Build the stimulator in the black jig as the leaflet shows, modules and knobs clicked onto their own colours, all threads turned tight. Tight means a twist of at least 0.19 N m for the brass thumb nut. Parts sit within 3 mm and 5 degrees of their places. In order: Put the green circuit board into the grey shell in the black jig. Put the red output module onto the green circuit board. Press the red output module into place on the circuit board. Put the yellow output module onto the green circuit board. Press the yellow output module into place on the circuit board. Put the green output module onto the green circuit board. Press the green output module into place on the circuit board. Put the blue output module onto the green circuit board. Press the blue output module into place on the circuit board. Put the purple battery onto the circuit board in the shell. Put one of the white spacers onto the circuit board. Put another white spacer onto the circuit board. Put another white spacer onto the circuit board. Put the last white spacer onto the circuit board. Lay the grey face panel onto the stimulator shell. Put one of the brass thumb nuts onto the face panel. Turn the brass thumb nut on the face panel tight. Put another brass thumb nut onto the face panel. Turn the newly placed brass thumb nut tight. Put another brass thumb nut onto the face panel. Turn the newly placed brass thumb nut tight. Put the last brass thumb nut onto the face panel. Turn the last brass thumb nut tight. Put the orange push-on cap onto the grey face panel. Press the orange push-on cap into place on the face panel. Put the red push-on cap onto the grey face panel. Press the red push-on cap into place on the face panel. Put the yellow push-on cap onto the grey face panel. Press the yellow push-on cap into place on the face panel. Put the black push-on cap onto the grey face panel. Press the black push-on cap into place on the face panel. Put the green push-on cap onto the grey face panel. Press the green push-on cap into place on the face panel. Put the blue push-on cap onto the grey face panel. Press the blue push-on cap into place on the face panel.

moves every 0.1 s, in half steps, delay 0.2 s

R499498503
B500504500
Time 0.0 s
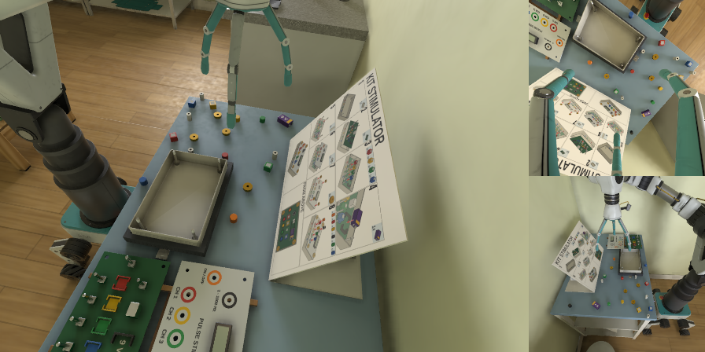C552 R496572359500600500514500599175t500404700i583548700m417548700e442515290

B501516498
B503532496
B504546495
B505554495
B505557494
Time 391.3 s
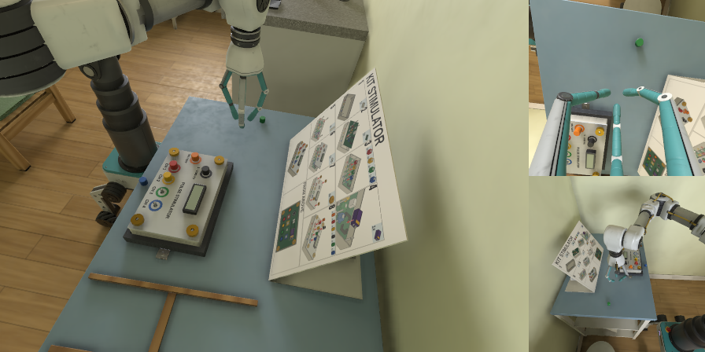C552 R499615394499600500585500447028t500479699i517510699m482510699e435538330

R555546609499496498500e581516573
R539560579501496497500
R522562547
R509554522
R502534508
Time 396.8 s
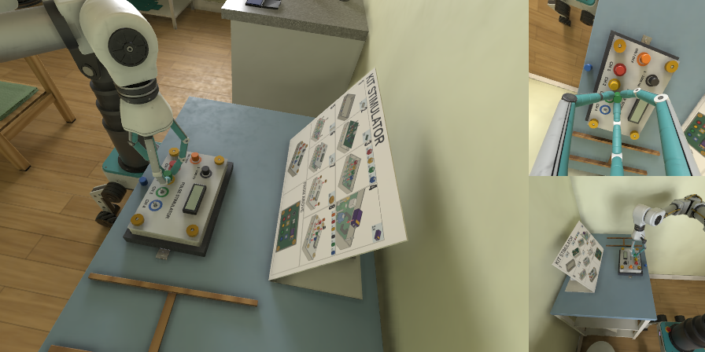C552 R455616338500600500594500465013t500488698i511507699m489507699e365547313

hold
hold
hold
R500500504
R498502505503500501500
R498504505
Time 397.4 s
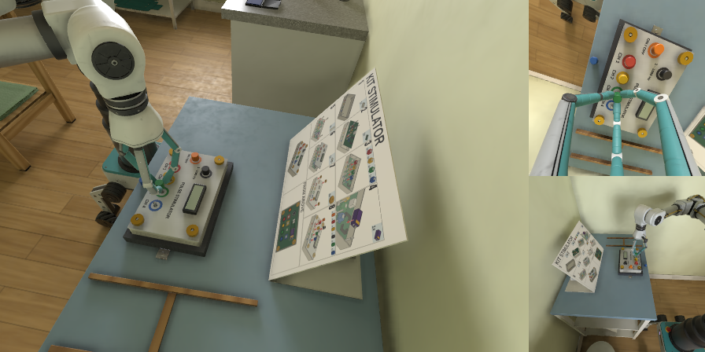C552 R453618335500600499594500466013t500488698i511507699m489507699e364547313

R497506504
R499510503
R498512501
hold
hold
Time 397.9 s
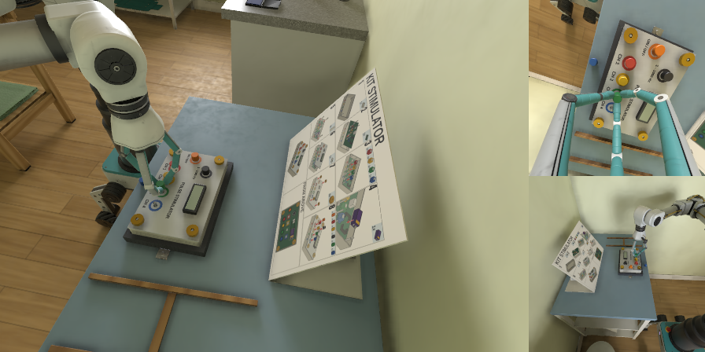C552 R453620336499600501594501466013t500488698i511507699m489507699e364547313

R499502503
hold
hold
hold
R501500502
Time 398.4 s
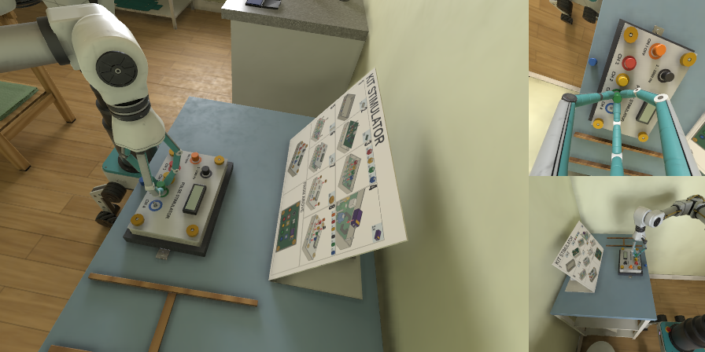C552 R453620336500600501594501466012t500488698i512506699m489506698e364547313

Ri482491493m516492494
R500500504
R496500505
hold
R495500503
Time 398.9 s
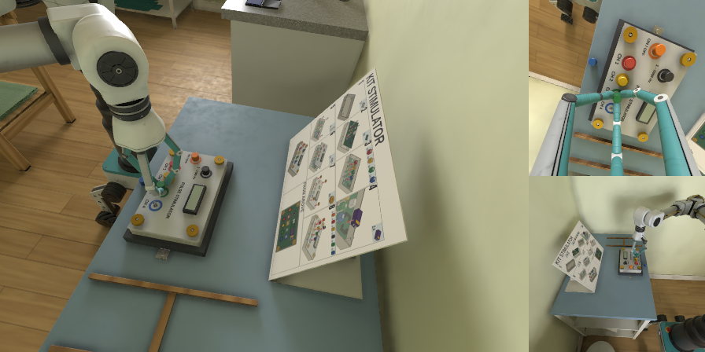C552 R453620336499600501594501466012t500488698i511506699m489506698e364547313

R496500500
R497500499
R499500498
R503500501
hold
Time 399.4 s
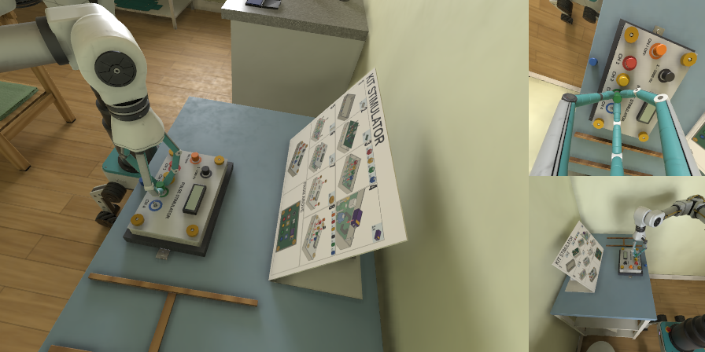C552 R453620336499600501594501466013t500488698i511507699m489507699e364547313

R501498506
R498498505
hold
hold
R497500504t500505499i491495497m509496497
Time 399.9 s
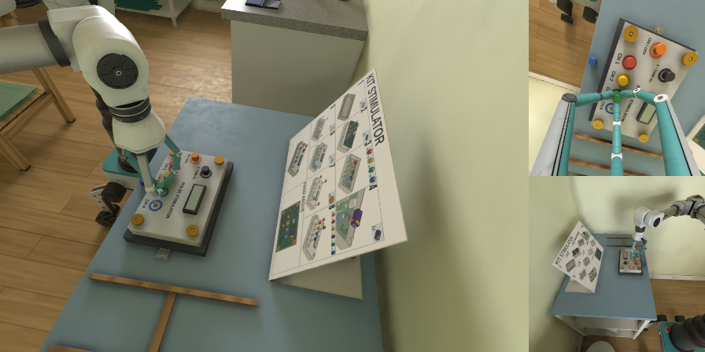C552 R453621336499600501594501466013t500488698i511506699m488507699e364547313

R497502504t500499500i500499500m501500500
Ri501500500m499500500
Rt500498500i501501500m499501500
R499496503t500498500i502501500m499501500
R499496503t500497500i502502500m498501500
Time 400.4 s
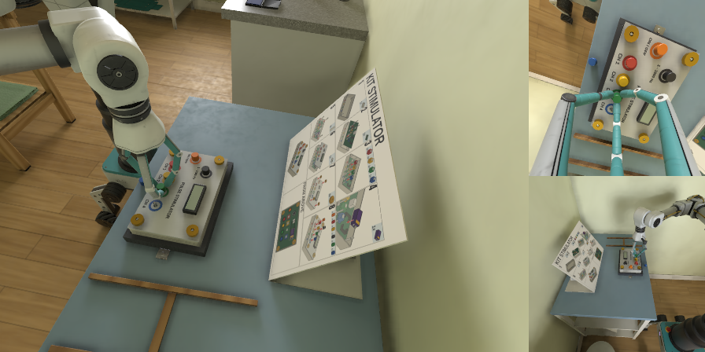C552 R453621336499600501594501466016t500486699i512507699m486508699e364547313

Rt500497500i503502500m497501500
Rm498501500
Rt500498500i503501500
Rt500498500i502501500m499501500
R499494503t500498501
R499486503t500498501
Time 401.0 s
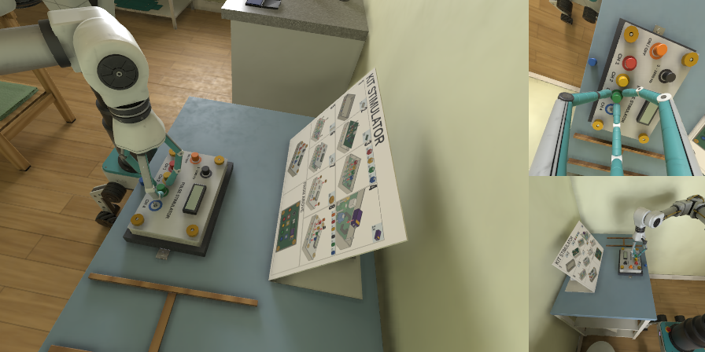C552 R453621336499600501594501466025t500482699i517510699m483509699e364547313

R499478503t500503500i496498500m504498500e496506502
R499476503t500505500
R498480501t500505500i496498500
R498486501t500504500i496498500m504498500
R498494501t500505500i496498500m504498500
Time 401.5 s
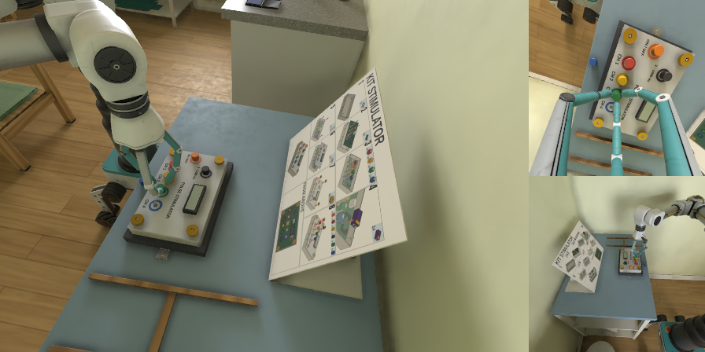C552 R453618336500600501594501466018t500485699i513508699m487508699e364548313

R499504503t500505500i496498500m504498500
R499512503t500504500i496498500m504498500
R496516502t500505500i496498500m504498500
R496518502t500505500i496497500m504498500
R496522500t500499500i496497500m499500500
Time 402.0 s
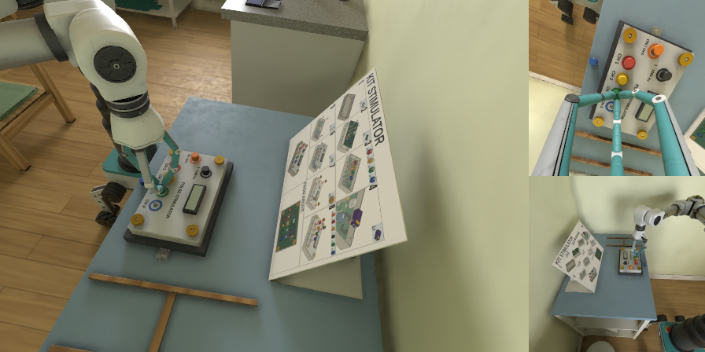C552 R453619336500600501594501466006t500491699i508505699m491505699e364548313

R497526499t500499500
Ri499499500
Rt500506499i494496498m506497498
Rt500511497i487493495m513493496
Rt500515495i482489492m518490493
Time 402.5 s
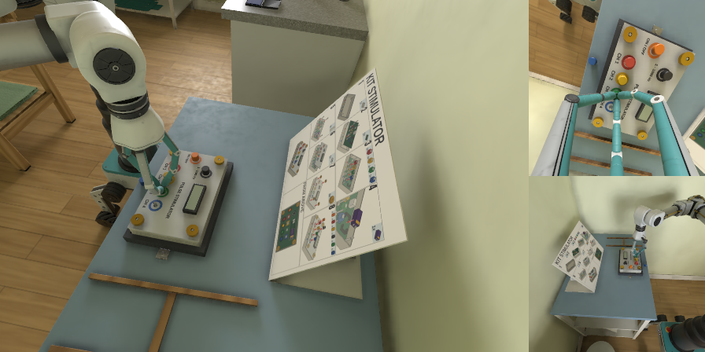C552 R453619336500600500594500466005t500491699i507505699m491505699e364548313

hold
R496520502
R498506501
R499492503
R499490503
hold
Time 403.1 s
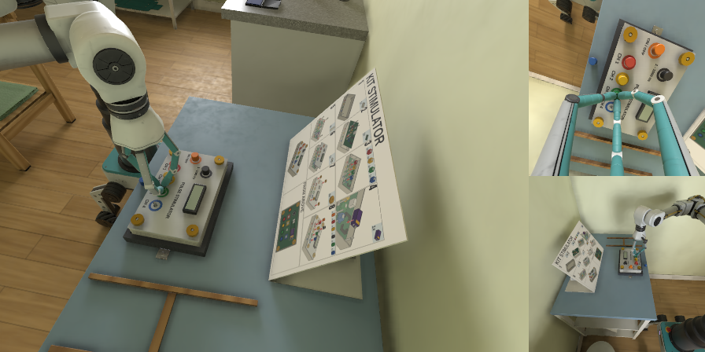C552 R453619336500600501594501466005t500492698i507505699m491505699e364548313

Rt500510497i484490493m515491494
Rt500509497i486491493m513492494
Rt500497502i500500501m499500501
Rt500500502i498498501m501499501
hold
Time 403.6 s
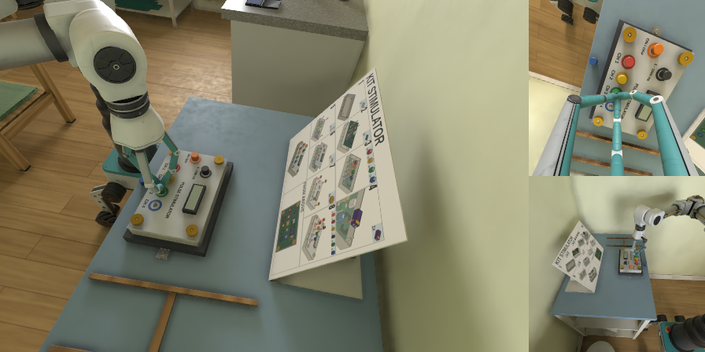C552 R453618336499600501594501466000t500495699i506504699m494504699e364548313

Rt500503500m504498500
Rt500504498i494496497m505497498
Rt500505498i492495497m507496497e498494501
R499500503t500505498e498488501
Re498480501
Re498474501
Re498468501
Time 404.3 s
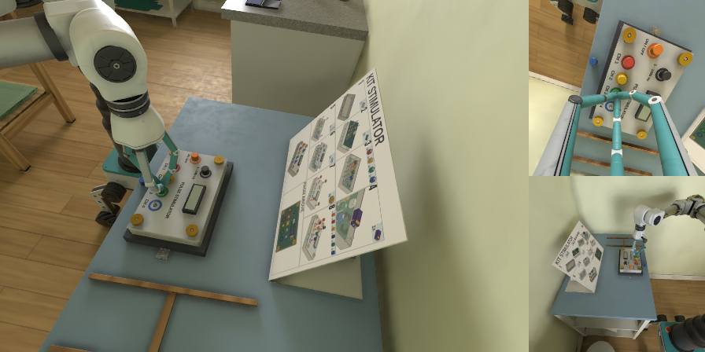C552 R453618336499600501594501466000t500495699i505503700m495503700e364546313

Re498462501
Re498458501
Re500454500
Re500452500
Ri493496497e503450501
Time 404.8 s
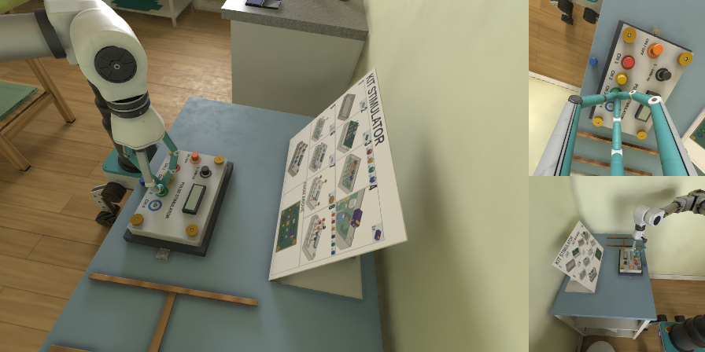C552 R453618336499600501594501466000t500495699i505503700m495503700e365538313

Re503450501
Re504450500
Rt500504499e504450500
Re507450501
R496498502t500504498i494497497e507450501
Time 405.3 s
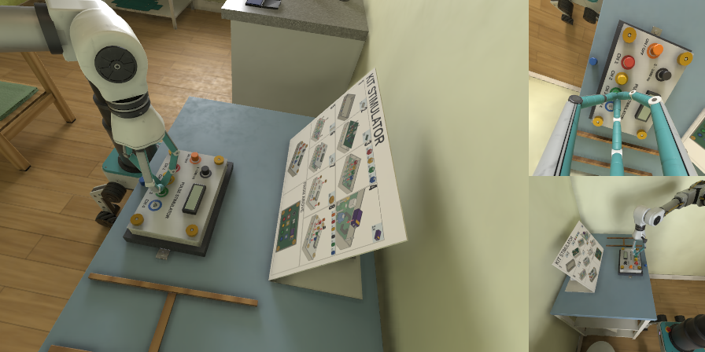C552 R453618336499600501594501466000t500495699i505503700m495503700e366528313

Rt500504498e509454500
Re507460501
Re507466501
R499496503e506472499
Re504478500
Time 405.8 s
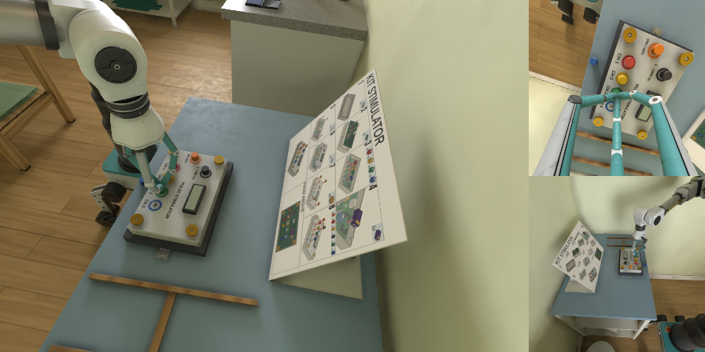C552 R453618336499600501594501466000t500495699i505503700m495503700e368519313

hold
hold
hold
hold
R483482516499498498500m505497498
R467472531499494498500t500503499
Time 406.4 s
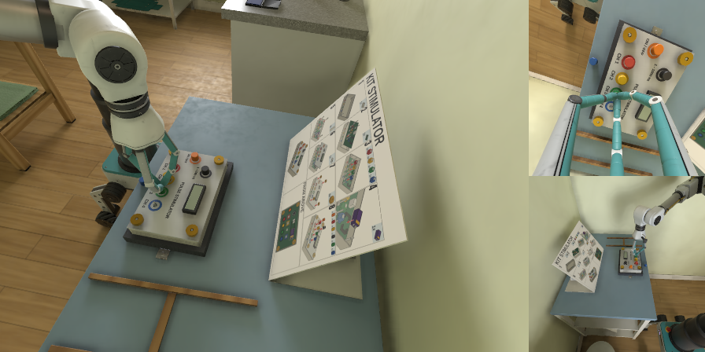C552 R453618336499600501594501466000t500495699i505503700m495503700e369516313

R433476558499486498500t500499499i499500498m501500498
R412496578499480498500t500490500i507505499m493504499
R414530577500478500500t500484500i513508500m488507500
R434560559500480500500t500486501
R460570537501484502500
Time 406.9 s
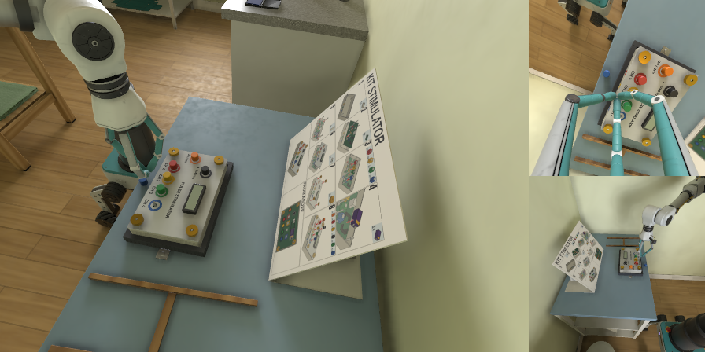C552 R441617346501600500597499475014t500486699i511507699m489507699e360515314

R482562518500488500500i502501500
R493538508
Rt500501500i500499500
hold
hold
